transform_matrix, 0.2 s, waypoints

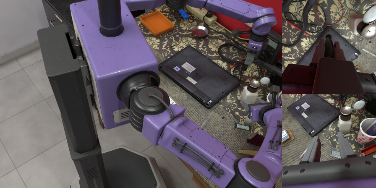R 511 -168 178, 20 79 -58, 97 -24 0, 42. L 641 47 160, 0 -1 -100, -64 -77 1, 23. Base. Camera -107 -685 1096, 21 59 -78, 94 -34 -1
right matrix: 0.139 0.970 0.197 0.511 0.558 -0.241 0.794 -0.168 0.818 -0.001 -0.575 0.178; gripper: 0.042
left matrix: 0.771 -0.637 -0.005 0.641 -0.637 -0.771 -0.006 0.047 0.000 0.008 -1.000 0.160; gripper: 0.023
base: 0.000 0.000 0.000

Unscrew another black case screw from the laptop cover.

right matrix: 0.140 0.971 0.196 0.512 0.558 -0.241 0.794 -0.168 0.818 -0.002 -0.575 0.178
left matrix: 0.927 -0.376 -0.003 0.643 -0.376 -0.927 -0.007 0.049 0.000 0.008 -1.000 0.157; gripper: 0.000
